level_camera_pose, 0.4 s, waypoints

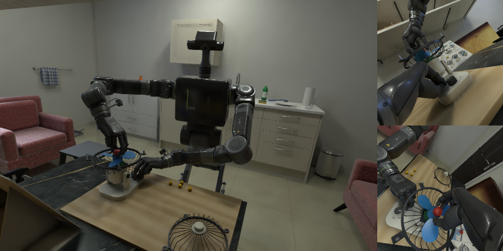R -260 324 709, 0 100 0, 84 0 -54, 30, tips 15 24 125, 24 69 125, 6 69 125, -10 40 66, -22 39 60. L -205 472 768, -60 67 -45, 53 74 40, 0, tips 15 -48 121, 25 -51 126, 5 -50 126, -10 -42 58, -22 -41 52. Base. Camera 1267, 2 28 96, 100 -6 0
R435581427500600500584500446030t500500500i500500500m500500500r500500500l500500500 L449618442440567455553574540000t500500500i500500500m500500500r500500500l500500500 B500500500

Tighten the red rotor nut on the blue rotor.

R435581427500600500596500528031 Lt499502499i500502499m500502499r500500499
